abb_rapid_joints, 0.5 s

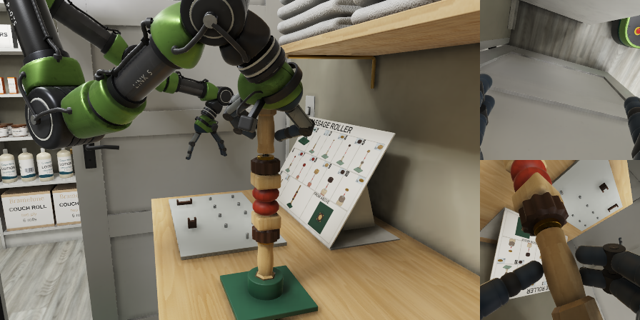R joints 59 15 106 40 -95 -162, 442 -514 293, 34 62 -71, -71 66 25, 28, tips 0 -23 129, 12 22 130, -12 23 131. L joints 2 48 28 -1 -116 -2, 637 240 108, 0 0 -100, -100 0 0, 126, tips 0 75 145, 12 -74 147, -12 -74 147. Torso joints 816. Base. Camera 141 -995 378, 45 87 -22, 89 -46 -1
T_ROB_R: MoveAbsJ [58.7,15.3,105.7,39.6,-94.6,-161.7], vmax, fine, tool0;
T_ROB_R: g_MoveTo 28.3;
T_ROB_R: Set_thumb [0.0,-23.2,128.9];
T_ROB_R: Set_index [11.5,21.9,130.5];
T_ROB_R: Set_middle [-11.5,22.5,131.3];
T_ROB_L: MoveAbsJ [1.9,47.7,27.9,-1.4,-115.6,-2.2], vmax, fine, tool0;
T_ROB_L: g_MoveTo 126.1;
T_ROB_L: Set_thumb [0.0,75.2,145.4];
T_ROB_L: Set_index [11.5,-74.1,146.5];
T_ROB_L: Set_middle [-11.5,-74.1,146.5];
Set_torso [816.0];
Set_base [0.0,0.0,0.0];

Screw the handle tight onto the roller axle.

T_ROB_R: MoveAbsJ [58.8,17.8,101.9,43.2,-97.3,-167.3], vmax, fine, tool0;
T_ROB_R: g_MoveTo 29.8;
T_ROB_R: Set_thumb [0.0,-24.2,128.9];
T_ROB_R: Set_index [11.5,22.9,130.5];
T_ROB_R: Set_middle [-11.5,22.6,131.3];
T_ROB_L: MoveAbsJ [1.9,47.7,27.9,-1.4,-115.6,-2.1], vmax, fine, tool0;
Set_base [-0.1,-0.1,0.0];
